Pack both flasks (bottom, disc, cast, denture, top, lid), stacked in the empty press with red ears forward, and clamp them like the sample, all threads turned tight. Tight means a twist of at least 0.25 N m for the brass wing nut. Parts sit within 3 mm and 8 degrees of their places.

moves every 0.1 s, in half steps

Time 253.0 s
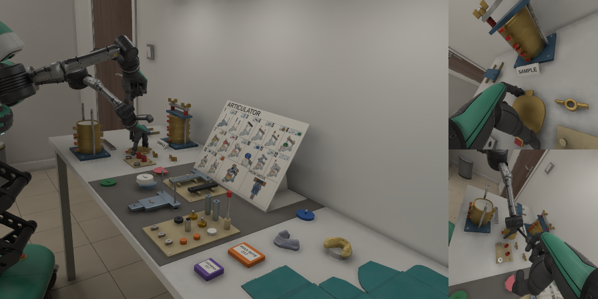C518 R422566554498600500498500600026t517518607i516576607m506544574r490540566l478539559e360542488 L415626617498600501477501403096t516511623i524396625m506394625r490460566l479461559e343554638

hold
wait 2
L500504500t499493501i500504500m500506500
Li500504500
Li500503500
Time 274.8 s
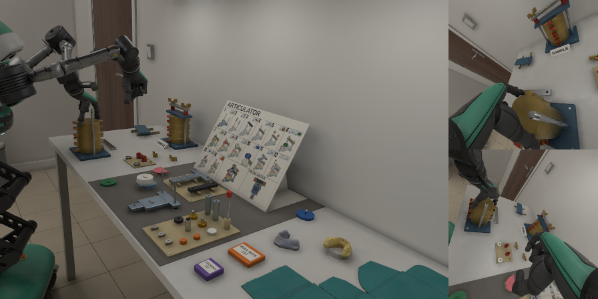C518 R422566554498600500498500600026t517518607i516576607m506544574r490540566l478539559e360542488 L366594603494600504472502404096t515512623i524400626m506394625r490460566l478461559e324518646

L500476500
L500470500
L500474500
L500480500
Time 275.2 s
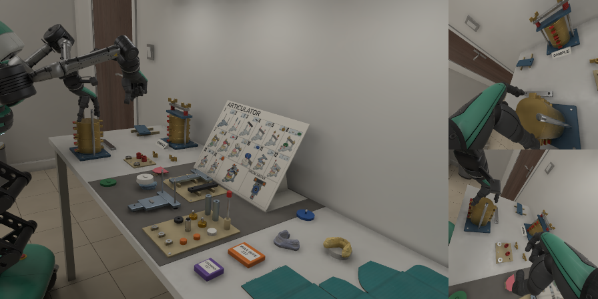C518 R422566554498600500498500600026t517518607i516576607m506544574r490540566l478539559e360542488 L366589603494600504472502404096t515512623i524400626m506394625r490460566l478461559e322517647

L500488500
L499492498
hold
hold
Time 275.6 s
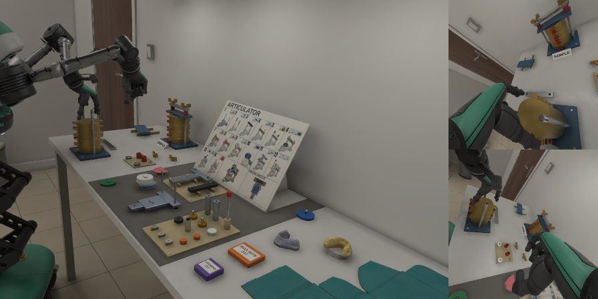C518 R422566554498600500498500600026t517518607i516576607m506544574r490540566l478539559e360542488 L366587603494600504472502404096t515512623i524400626m506394625r490460566l478461559e322516647

L498498501
hold
hold
L502500504t500498501i500497499
L511500517500504500500t500490501i500502499m500506500
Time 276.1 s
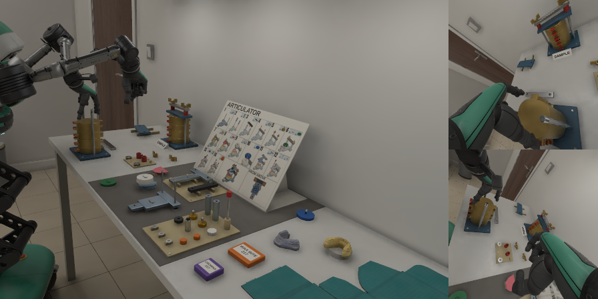C518 R422566554498600500498500600026t517518607i516576607m506544574r490540566l478539559e360542488 L367587603494600504472502404096t515511623i524400626m506395625r490460566l478461559e322516647

L519500535498508501500t500484501i500508499m500511500
L533500559498514501500t500488501m500512500
L543500579500518500500t501492501i500508500m500511500e475510554
L549500587499520498500t501498499i500505500m500505500e472512556
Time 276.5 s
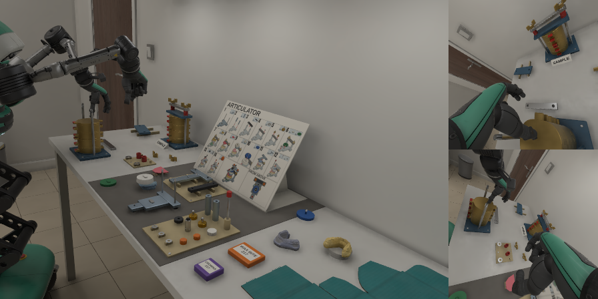C518 R422566554498600500498500600026t517518607i516576607m506544574r490540566l478539559e360542488 L374587617494600504462501408071t515496626i524409625m506409625r490460566l478461559e319518656

L549498587499520498500t500499498m500504500e472516556
L549498587501520497500t500501500i500504500m500504500e473518553
L550500589501520497500t500502499i500501500m500502500e474520551
L550500589499522498500t500498500i500501500m500501500e475528550
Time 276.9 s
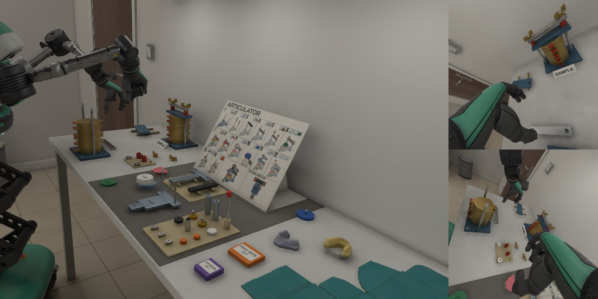C518 R422566554498600500498500600026t517518607i516576607m506544574r490540566l478539559e360542488 L385587635495600504449501414069t515497625i524413625m506412625r490460566l478461559e313522667

L548502588499522498500t500488500i500505500m500505499r500499498l501500499e480544554
L546510589502524499500t500498500i500499500m500499500r500500501l501500500
L542516591501524497500r500500501
L538526591499524498500i500496500l500500501
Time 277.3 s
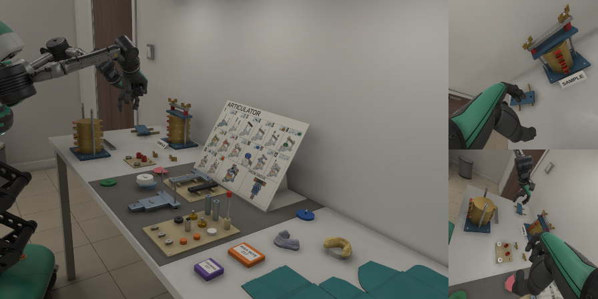C518 R422566554498600500498500600026t517518607i516576607m506544574r490540566l478539559e360542488 L393589652496600505436501423064t515492625i524413625m506413625r490460566l479461559e308531678

L530536588499526498500m500499500
L523546584499526498500
L518554582499526498500e470554539
L512560579499526498500
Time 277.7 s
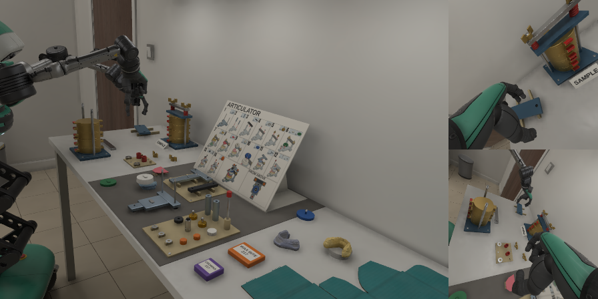C518 R422566554498600500498500600026t517518607i516576607m506544574r490540566l478539559e360542488 L399600672497600505421501438067t515494625i524412625m506412625r490460566l479461560e302540686

L507564579499526498500
L507564574499526498500
L505562569499526498500e477546522
L504546554499520498500
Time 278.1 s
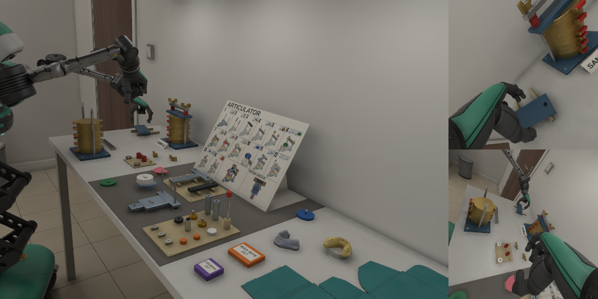C518 R422566554498600500498500600026t517518607i516576607m506544574r490540566l478539559e360543488 L400613688498600504411501454067t515494625i524412625m506412625r490460566l479461560e297550691

L502532537499512498500
L503516521501508497500
L501510511
L499506507500502500500
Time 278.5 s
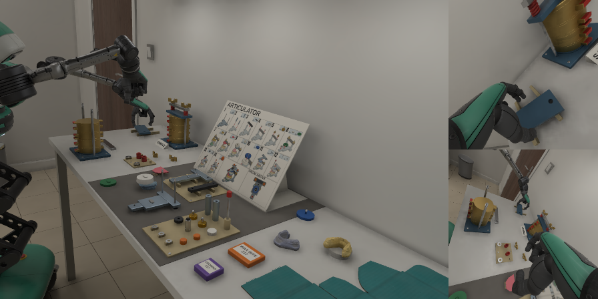C518 R422566554498600500498500600026t517518607i516576607m506544574r490540566l478539559e360543488 L401616692499600505409502459067t515494625i524412625m506412625r490460566l479461560e296553692

L500504504
hold
L500500500
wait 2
L500508500
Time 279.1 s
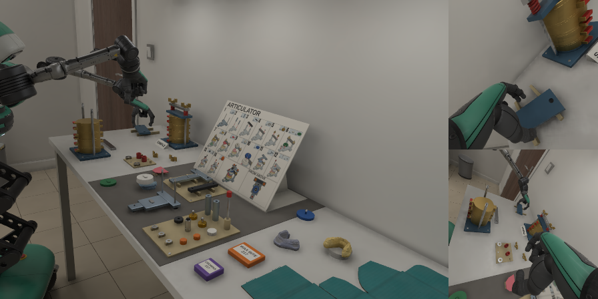C518 R422566554498600500498500600026t517518607i516576607m506544574r490540566l478539559e360543488 L401617692499600505409501459067t515494625i524412625m506412625r490460566l479461560e296554692

L500516500500502500500
L499520498
L497518499
L497514499
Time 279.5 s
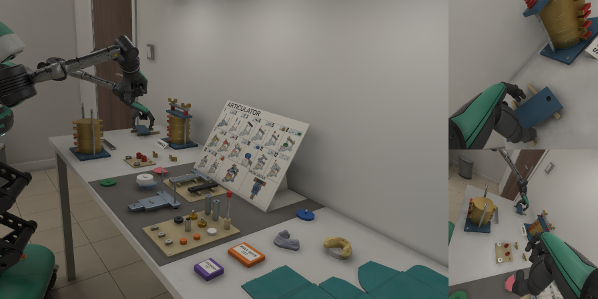C518 R422566554498600500498500600026t517518607i516576607m506544574r490540566l478539559e360543488 L401621692499600504408501460067t515494625i524412625m506412625r490460566l479461560e296555692

L500510500
L500506500
L500504500
hold
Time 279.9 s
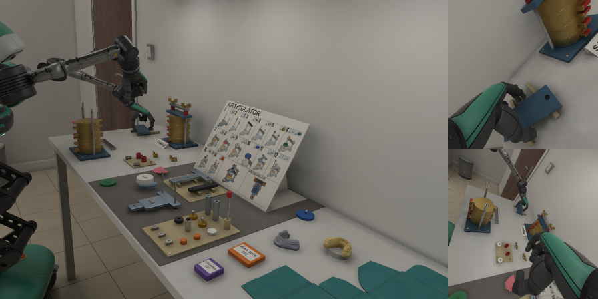C518 R422566554498600500498500600026t517518607i516576607m506544574r490540566l478539559e360543488 L401623692499600505408501460067t515494625i524412625m506412625r490460566l479461560e296555692

hold
hold
Lt500496500i500505500m500505500
hold
Lt500496500i500505500m500505500
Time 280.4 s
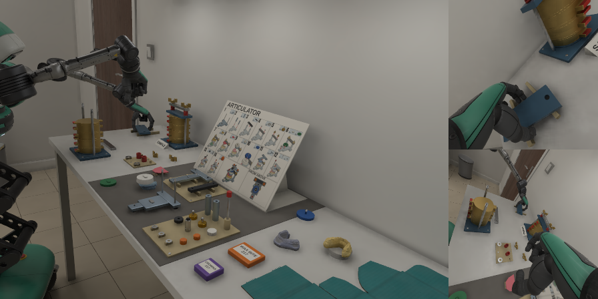C518 R422566554498600500498500600026t517518607i516576607m506544574r490540566l478539559e360543488 L401623692499600505408501460060t515491625i524416625m506416625r490460566l479461560e296555692

Lt500496500i500505500m500505500
Lt500496500i500505500m500505500
Lt500496500i500505500m500505500
Lt500501500i500501500m500505500
Lt500493499i500503499m500504499r500500499l500500499
Lt501483498i499508499m500507498r500500497l500500497
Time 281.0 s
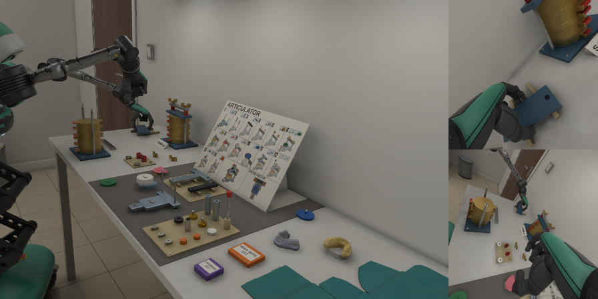C518 R422566554498600500498500600026t517518607i516576607m506544574r490540566l478539559e360543488 L401623692499600505408501460053t515489625i524420625m506421626r490460566l479461559e296555692

Lt501475496i499511498m500510497
Li499511499r500500497
Lt501476496i499513498m500512497r500500497l501499498
Ll501499498
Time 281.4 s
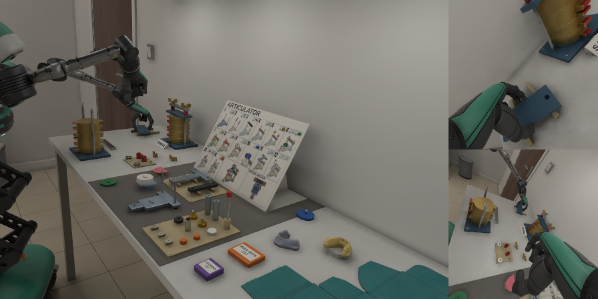C518 R422566554498600500498500600026t517518607i516576607m506544574r490540566l478539559e360543488 L401623692499600505408501460050t515487624i524421625m506421625r491460562l479460556e296555692

Lr500500497l501499498
Lr500500497l500500498
L498496496
L496494493r499499497l500500498
L493486486500498500500
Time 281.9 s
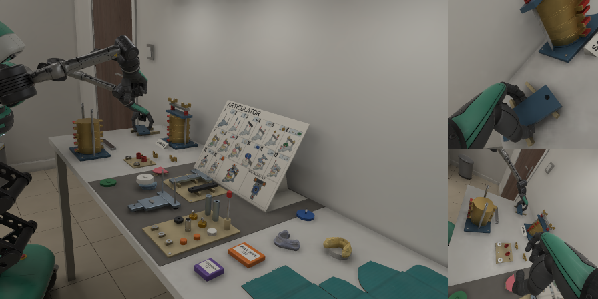C518 R422566555498600500498500600026t517518607i516576607m506544574r490540566l478539559e360543488 L401623692499600505408501460050t515487624i524422625m507421625r490460558l479460553e296555692

L490476476
L484460459500498500500r500499499l500499499
L476440438500496500500
L469428424500494500500e488474497
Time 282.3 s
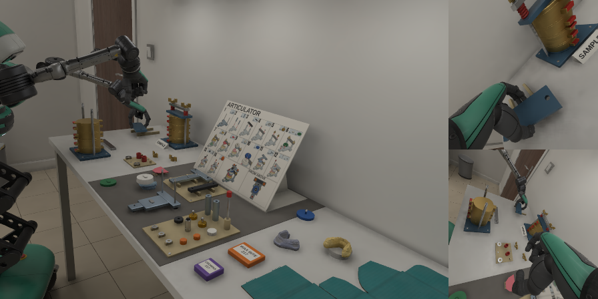C518 R422566555498600500498500600026t517518607i516576607m506544574r490540566l478539559e360543488 L398616683499600504409501458050t515487624i524422625m507421625r490459557l478459552e294554693

L468426420500494500500t503475495m499512497r500498499l500500499e494472496
L467428418500494500500e497472495
L467432418e501472493
L468432420499496503500
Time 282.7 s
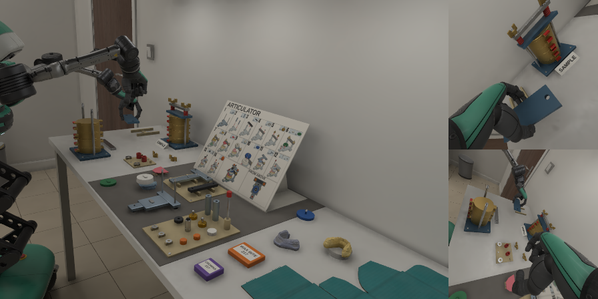C518 R422566554498600500498500600026t517518607i516576607m506544574r490540566l478539559e360542488 L391602667499600505411501454050t516487624i524422625m506422625r490457556l478459551e292548692

L468430420499494503500
L467428418500494500500
L467428418500494500500t501476496
L468430417498494501500e521452474
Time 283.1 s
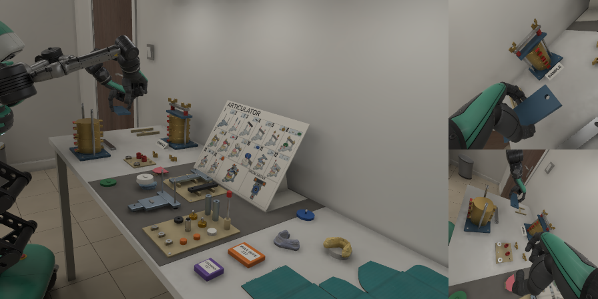C518 R422566555498600500498500600026t517518607i516576607m506544574r490540566l478539559e360542488 L385590652499600504413501451050t516487624i524422625m506422625r490457556l478459551e295541689

L468432417499494503500
L466434417501496502500
L464440413500496500500
L462448409500494500500
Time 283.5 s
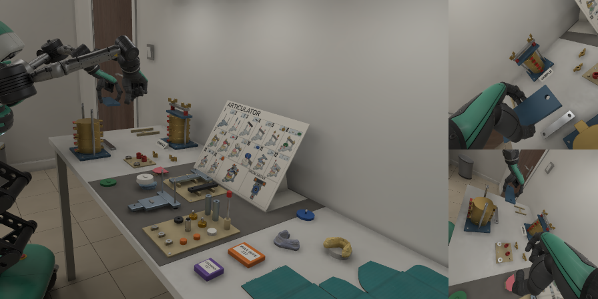C518 R422566554498600500498500600026t517518607i516576607m506544574r490540566l478539559e360542488 L378577634498600505415501447050t516487624i524422625m506422625r490457556l478459551e301531682

L463458407498492501500e533450448
L462474405498494501500e533452444
L460488404500494500500t500475495e535458440
L464498417501494502500e534470446
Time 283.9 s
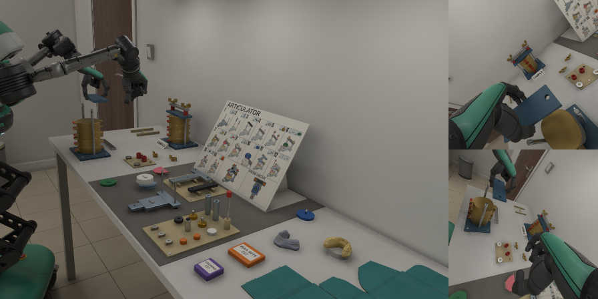C518 R422566554498600500498500600026t517518607i516576607m506544574r490540566l478539559e360542488 L369571612498600504418501443050t516487624i524422625m506422625r490457556l478459551e308522671

L476504443e524480459
L486506467498498501500e514490478
L492508484e507496488
L496508493
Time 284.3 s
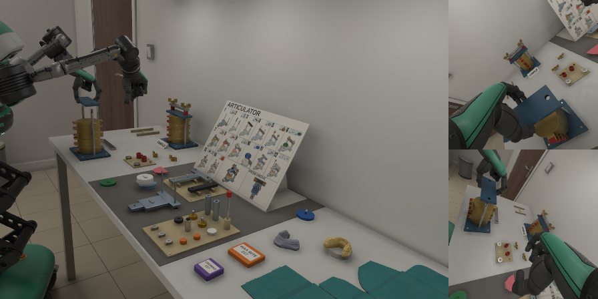C518 R422566554498600500498500600026t517518607i516576607m506544574r490540566l478539559e360542488 L365572603498600504419501441050t515487624i524422625m506422625r490457556l478459551e312519665

L498504496
L499500498
hold
hold
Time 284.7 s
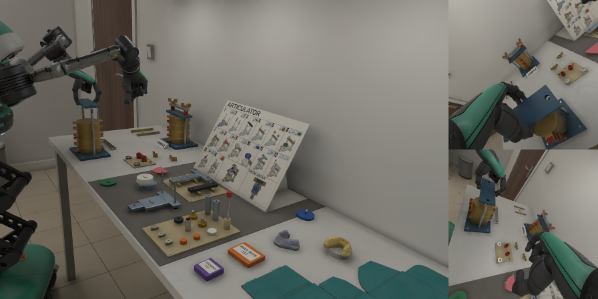C518 R422566554498600500498500600026t517518607i516576607m506544574r490540566l478539559e360542488 L365574603498600504419500441050t515487624i524422625m506422625r490457556l478459551e312519665

L498496501
hold
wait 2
L500500500
L500504500499500498500
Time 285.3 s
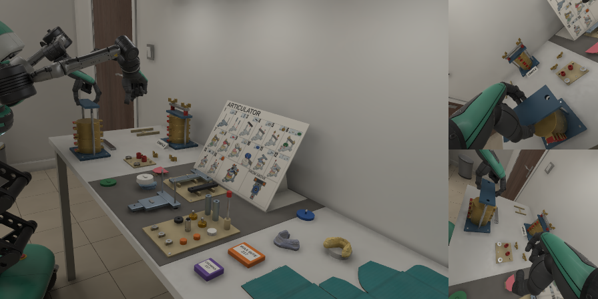C518 R422566554498600500498500600026t517518607i516576607m506544574r490540566l478539559e360542488 L365574603498600504419500441050t515487624i524422625m506422625r490457556l478459551e312519665

L500508500
L498508501
L497506499
L499502498
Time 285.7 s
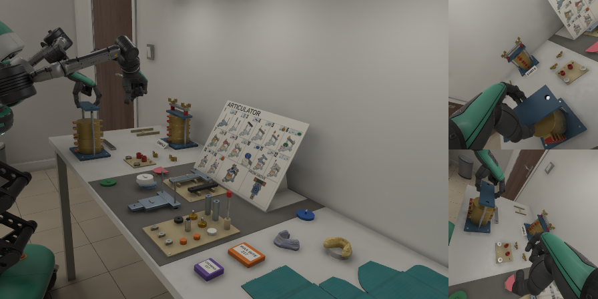C518 R422566554498600500498500600026t517518607i516576607m506544574r490540566l478539559e360542488 L365577603498600504419501441050t515487624i524422625m506422625r490457556l478459551e313520665

hold
hold
hold
L498502501
L498510501
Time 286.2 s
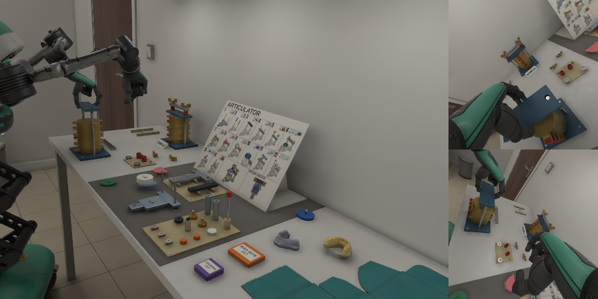C518 R422566554498600500498500600026t517518607i516576607m506544574r490540566l478539559e360542488 L365578603498600504419501441050t515487624i524422625m506422625r490457556l478459551e313521665

L497520499
L499526498
L498532501
L498532501
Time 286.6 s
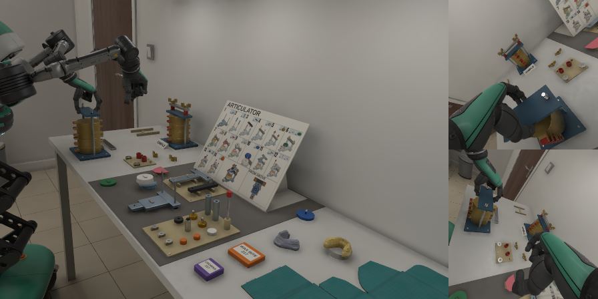C518 R422566554498600500498500600026t517518607i516576607m506544574r490540566l478539559e360542488 L365584603498600504419501441050t515487624i524422625m506422625r490457556l478459551e315523665

L497528499e506502495
L497522499
L498514501
L500510500
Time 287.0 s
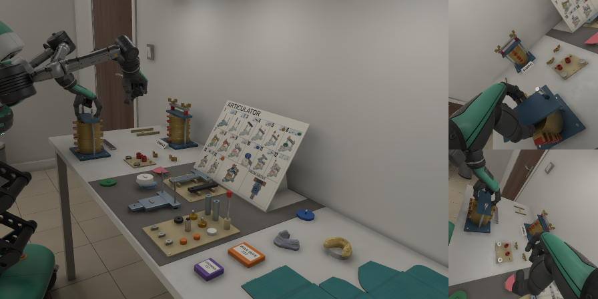C518 R422566554498600500498500600026t517518607i516576607m506544574r490540566l478539559e360542488 L365589603498600504419501441050t515487624i524422625m506422625r490457556l478459551e317524665

L500506500
L498502501
L497502499t500476496i499512499m500512497
hold
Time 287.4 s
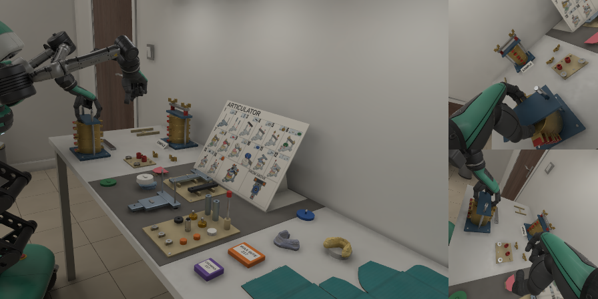C518 R422566554498600500498500600026t517518607i516576607m506544574r490540566l478539559e360542488 L365591603499600503419501441050t515487624i524422625m506422625r490457556l478459551e317524665

hold
L498504501t500482497i500509499m500509498
Lt500494500i500503500m500503500
Lt500501500i500499500m500499500
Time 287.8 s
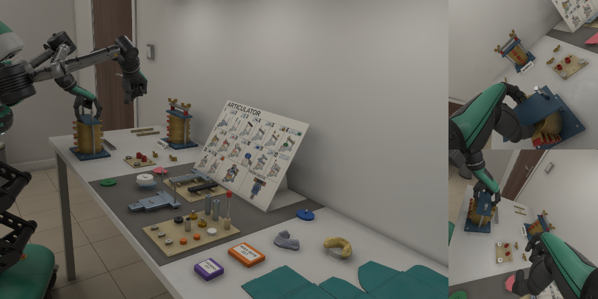C518 R422566554498600500498500600026t517518607i516576607m506544574r490540566l478539559e360542488 L365591603499600503419501441051t515488624i524422625m506421626r490457556l478459551e317524665

L498502501501500502500t500501500i500498500m500499500
L497498499t500501500i500497500m500498500
L497492499t500502500i500497500m500498500
L499480498t500505500i500494500m500494500r500501501l500501501
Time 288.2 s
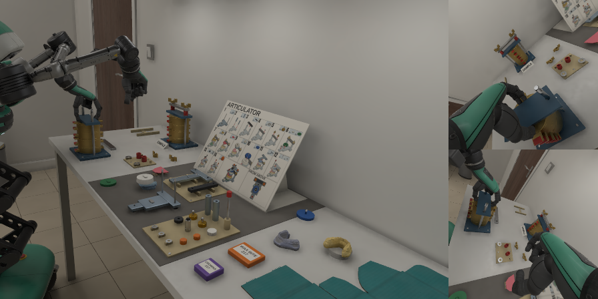C518 R422566554498600500498500600026t517518607i516576607m506544574r490540566l478539559e360542488 L365590603498600504419501441056t515490624i524419625m506419626r490457556l478459551e317524665

L499468498t500504500r500501502l501502503
L498454501t500502500i500497500r500502506l501502505
L498444501m500499500r500501504
L500448500t500499500r500501507
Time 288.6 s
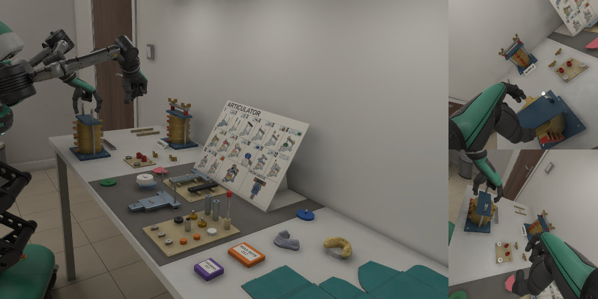C518 R422566554498600500498500600026t517518607i516576607m506544574r490540566l478539559e360542488 L365581603498600504419501441064t515493624i524414625m506414626r490459561l479461555e314522665

L500458500l500500502e487484495
L499472498r500501503
L499480498r500500502l500500502
L500488500
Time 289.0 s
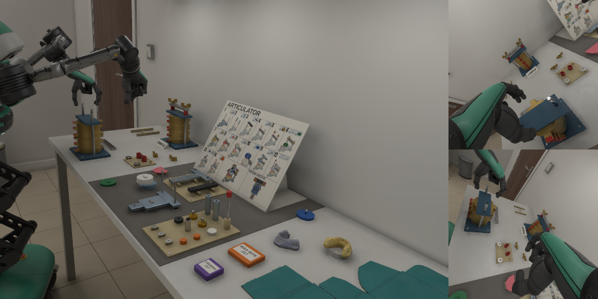C518 R422566554498600500498500600026t517518607i516576607m506544574r490540566l478539559e360542488 L365575602498600504419501441063t515493624i524414625m506414626r490460565l478461557e312519665

L501492502l500500502
hold
hold
Ll501500501
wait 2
Rt500499501i500501502m500500501
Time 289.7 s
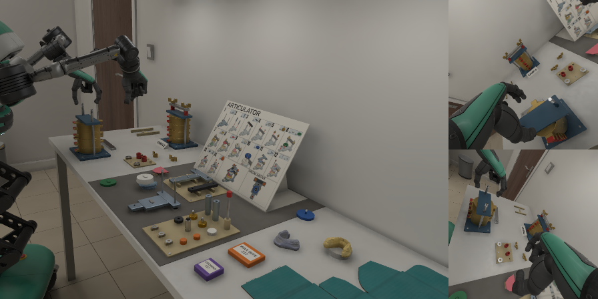C518 R422566554498600500498500600026t517518607i516576608m506544574r490540566l478539559e360542488 L365574603498600504419501441063t515493624i524414625m506414626r490459566l479461560e312519665

Rt501495508i500507510m499501511
Rt501486516i501518517m499510532
Rt500476515i505525513m499539546
Rt497476508i507520506m501559538
